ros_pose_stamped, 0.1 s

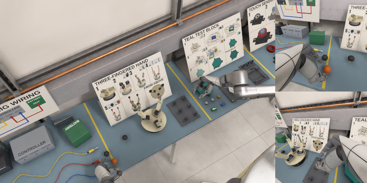R 556 -181 197, 1 64 -77, 100 -1 0, 10, tips 15 32 134, 16 69 136, 7 47 80, -11 43 71. L 569 382 46, 23 -56 -79, -93 -38 0, 24, tips 14 -23 134, 17 -79 136, 7 -47 80, -11 -43 71. Camera 130 446 1407, 44 -27 -85, -59 -81 -5
right_pose: {position: {x: 0.5557, y: -0.1805, z: 0.1967}, orientation: {x: -0.669, y: -0.661, z: -0.242, w: 0.237}}
right_gripper: {position: 0.0100}
right_thumb: {thumb_x: 0.0155, thumb_y: 0.0318, thumb_z: 0.1342}
right_index: {index_x: 0.0165, index_y: 0.0689, index_z: 0.1358}
right_middle: {middle_x: 0.0070, middle_y: 0.0471, middle_z: 0.0799}
right_ring: {ring_x: -0.0107, ring_y: 0.0431, ring_z: 0.0714}
left_pose: {position: {x: 0.5687, y: 0.3817, z: 0.0463}, orientation: {x: 0.786, y: -0.528, z: 0.268, w: 0.177}}
left_gripper: {position: 0.0238}
left_thumb: {thumb_x: 0.0140, thumb_y: -0.0228, thumb_z: 0.1342}
left_index: {index_x: 0.0166, index_y: -0.0789, index_z: 0.1358}
left_middle: {middle_x: 0.0067, middle_y: -0.0466, middle_z: 0.0802}
left_ring: {ring_x: -0.0107, ring_y: -0.0433, ring_z: 0.0708}

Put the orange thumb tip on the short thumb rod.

right_pose: {position: {x: 0.5556, y: -0.1806, z: 0.1966}, orientation: {x: -0.669, y: -0.661, z: -0.242, w: 0.237}}
right_gripper: {position: 0.0098}
right_thumb: {thumb_x: 0.0155, thumb_y: 0.0316, thumb_z: 0.1342}
right_index: {index_x: 0.0163, index_y: 0.0687, index_z: 0.1357}
right_middle: {middle_x: 0.0068, middle_y: 0.0472, middle_z: 0.0798}
right_ring: {ring_x: -0.0106, ring_y: 0.0432, ring_z: 0.0706}
left_pose: {position: {x: 0.5736, y: 0.3691, z: 0.0333}, orientation: {x: 0.786, y: -0.526, z: 0.267, w: 0.183}}
left_gripper: {position: 0.0233}
left_thumb: {thumb_x: 0.0144, thumb_y: -0.0225, thumb_z: 0.1343}
left_index: {index_x: 0.0165, index_y: -0.0789, index_z: 0.1357}
left_middle: {middle_x: 0.0067, middle_y: -0.0465, middle_z: 0.0803}
left_ring: {ring_x: -0.0107, ring_y: -0.0433, ring_z: 0.0709}
